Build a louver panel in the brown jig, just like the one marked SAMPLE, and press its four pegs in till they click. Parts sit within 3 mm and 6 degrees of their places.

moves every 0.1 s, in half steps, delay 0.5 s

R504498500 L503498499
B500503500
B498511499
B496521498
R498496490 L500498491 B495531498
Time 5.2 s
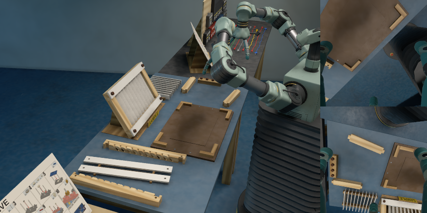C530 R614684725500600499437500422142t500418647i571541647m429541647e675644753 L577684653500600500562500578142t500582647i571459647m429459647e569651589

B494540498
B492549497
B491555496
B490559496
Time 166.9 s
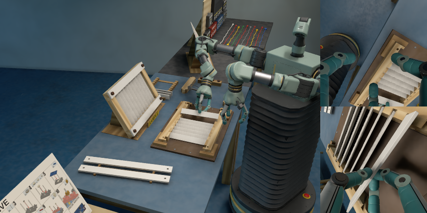C530 R556751671476568431527573563000t500489646i505504646m494504645e569692779 L582715595500600500421500439068t500542647i537479646m464479646e652669587

R502508490
R501510487501500503500
R498512484502500501500
R498514484
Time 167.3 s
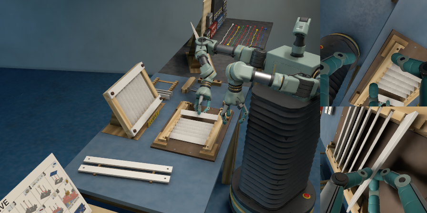C530 R555753671475567431526574562000t500489646i505504646m494504645e569693780 L582715595500600500421500439068t500542647i537479646m464479646e652669587

R497514483
R497514483
R497514483
hold
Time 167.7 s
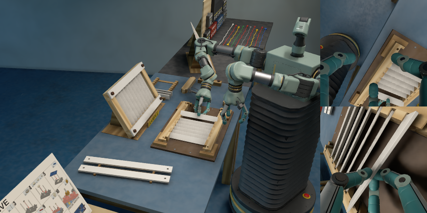C530 R555755669474567431524574563000t500489646i505504646m494504645e567694777 L582715595500600500421500439068t500542647i537479646m464479646e652669587

hold
hold
hold
Rt500516491i482488486m518489487
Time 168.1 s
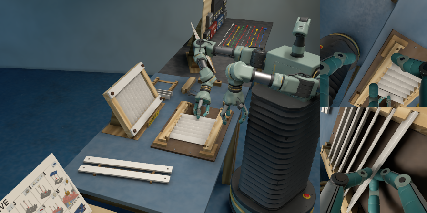C530 R554757667474568431525574563000t500489646i505504646m494504645e566695775 L582715595500600500421500439068t500542647i537479646m464479646e652669587

Rt500506497i493496496m506496496
Rt500499500i501500500m499500500
Rt500498500i502501500m498501500
Rt500497500i503501500m497501500
Rt500497499i503502499m497502499
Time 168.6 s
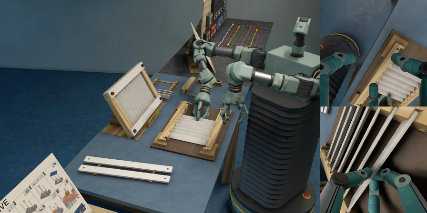C530 R553758666474568431524574563000t500489646i505504646m494504645e565695773 L582715595500600500421500439068t500542647i537479646m464479646e652669587

Rt500495500i507503500m495502501
Rt500497500i507503500m495502501
Rt500499501
Rt500501500i503501501m497501501
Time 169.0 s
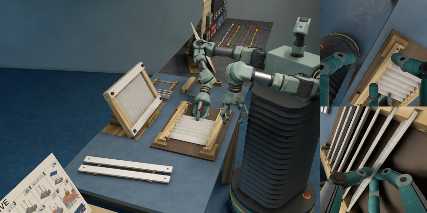C530 R553759666474568431524574563005t500486647i507506646m492506645e565695773 L582715595500600500421500439068t500542647i537479646m464479646e652669587

R504494502
R509482515
R513464530
R515444535
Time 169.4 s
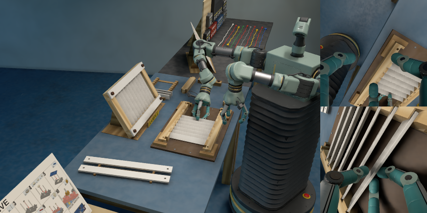C530 R553758666474568431524574563016t500482647i513508646m488508646e565695773 L582715595500600500421500439068t500542647i537479646m464479646e652669587

R512430532500502500500
R503430528503512499500
R492436527505522498500
R484442530508532497500
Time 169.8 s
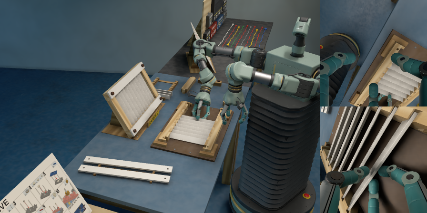C530 R554757667474568431525574563018t500483647i515509647m486508646e565695774 L582715595500600500421500439068t500542647i537479646m464479646e652669587

R476442535511540496500
R474442539511546494500
R472442542511550494500
R472442542510550491500
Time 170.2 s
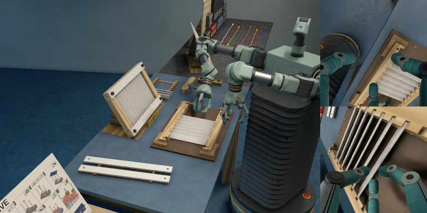C530 R555748672472568432527573562018t500483647i515509647m486508646e569692780 L583714595500600500421500439068t500542647i537479646m464479646e652669587

R471442542510550491500
R471442542510550491500
R471442542509550491500
R471440542509550491500
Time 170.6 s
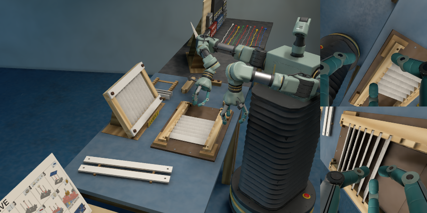C530 R550739678460572443542569559018t500483647i515509647m486508646e570689782 L582715595500600500421500439068t500542647i537479646m464479646e652669587

R470442543508552488500e495456476
R471440542507550490500
R469442541507550490500
R470442543505550489500
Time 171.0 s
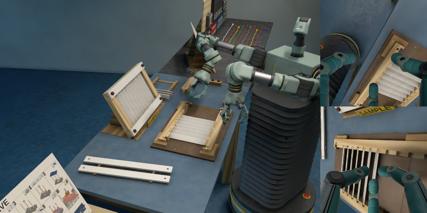C530 R545729686450577461562563547018t500483647i515509647m486508646e569684779 L582715595500600500421500439068t500542647i537479646m464479646e652669587

R468444543506550487500
R468446543504550486500
R469450541503550488500
R468456543501550487500
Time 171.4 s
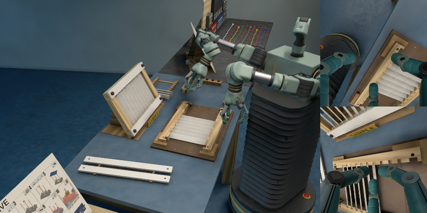C530 R539721694447582478576558530018t500483647i515509647m486508646e569677777 L582715595500600500421500439068t500542647i537479646m464479646e652669587

R468462543501550487500
R468468543501550487500
R470474543499550488500
R468480543499550488500
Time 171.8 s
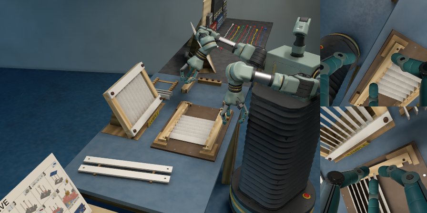C530 R534713701449586494585551508018t500483647i515509647m486508646e569672774 L582715595500600500421500439068t500542647i537479646m464479646e652669587

R467488544497550488500
R467496544497550488500
R467500544496550489500
R467506544496550489500
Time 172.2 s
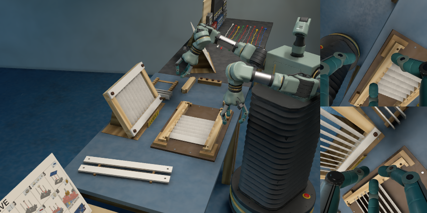C530 R529708708456589507588545485018t500483647i515509647m486508647e569668772 L582715595500600500421500439068t500542647i537479646m464479646e652669587

R467512544493550490500
R467520544493550490500
R467526544493550490500
R467534544492550492500
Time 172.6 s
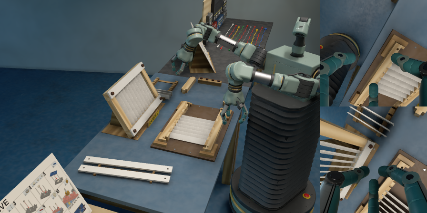C530 R524707716465592516583538460018t500483647i515509647m486508647e569667771 L582715595500600500421500439068t500542647i537479646m464479646e652669587

R469540545491550491500
R469544545490550493500
R468548547490550493500
R466550546490550493500
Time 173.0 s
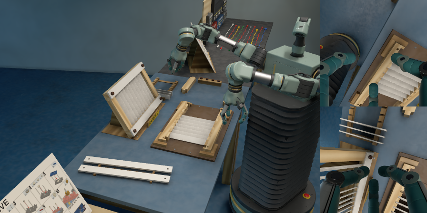C530 R519710722475595520573532440018t500483647i515509647m486508647e569668770 L582715595500600500421500439068t500542647i537479646m464479646e652669587

R466550546489550495500
R466550546487548494500
R468552547486548496500
R468552547488550497500
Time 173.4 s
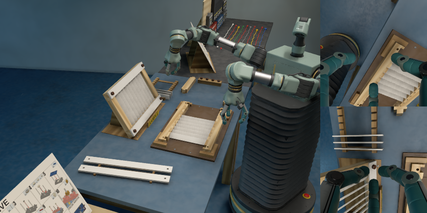C530 R514717729485597521555526421018t500483647i515509647m486508647e567672771 L582715595500600500421500439068t500542647i537479646m464479646e652669587

R468552547487550499500
R468552547487550499500
R468552547487550501500
R470552548487550501500
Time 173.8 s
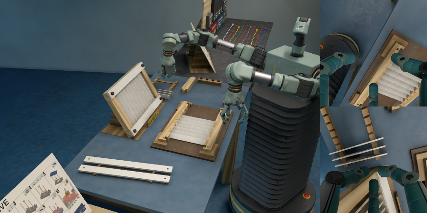C530 R508725736494598518532519407018t500483647i515509647m486508647e566677771 L582715595500600500421500439068t500542647i537479646m464479646e652669587

R470550548488550503500
R471550546488548503500
R472546542488544503500
R477538536490538502500
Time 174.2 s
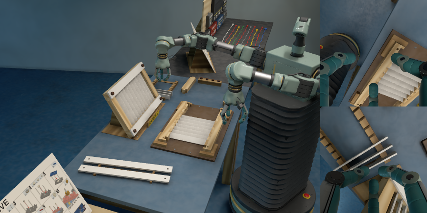C530 R503736745500599511503511401018t500483647i515509647m486508647e565683772 L582715595500600500421500439068t500542647i537479646m464479646e652669587

R483530528492530503500
R490518517
hold
R500500504499504502500
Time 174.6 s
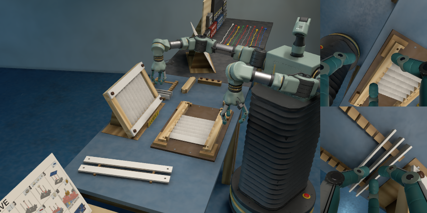C530 R498743751501600505479505402018t500483647i515509647m486508647e565687772 L582715595500600500421500439068t500542647i537479646m464479646e652669587

hold
hold
R504496500
R504498500
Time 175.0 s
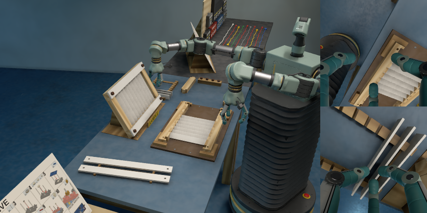C530 R495748755500600500465500407018t500483647i515509647m486508647e564690771 L582715595500600500421500439068t500542647i537479646m464479646e652669587

R505510498
R505522498
R504534500
R503538499
R503540499
R503536499500500500500
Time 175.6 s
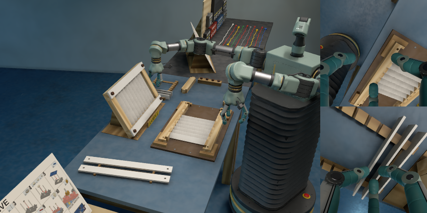C530 R495749756500600500463500407018t500483647i515509647m486508647e564691771 L582715595500600500421500439068t500542647i537479646m464479646e652669587

R505524498
hold
R504502500
Rt500504500i496497500m503498500
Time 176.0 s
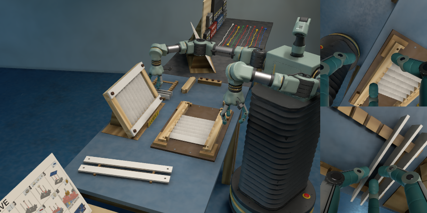C530 R495753756500600500463500407018t500483647i515509647m486508647e564693771 L582715595500600500421500439068t500542647i537479646m464479646e652669587

Rt500505500i495497500m504497500
Rt500505500
Rt500505500i495497500m504497500
Rt500501500i495497500m501500500
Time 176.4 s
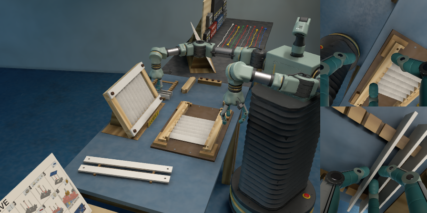C530 R495759755500600500463500407018t500483647i515509647m486508647e564695771 L582715595500600500421500439068t500542647i537479646m464479646e652669587

Rt500500499i495496499
Ri494496499
Rt500510495i489493493m511493494
Rt500518491i481488485m520488487
